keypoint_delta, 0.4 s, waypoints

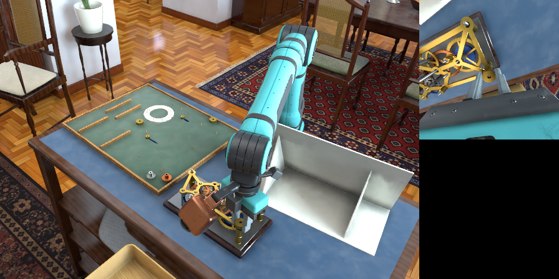R 100 722 601, 1 100 0, 66 -1 -75, 27. Base. Camera 820, 2 61 79, 100 -3 0

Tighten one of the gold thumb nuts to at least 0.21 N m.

R500499499542500505456501497 B500500500
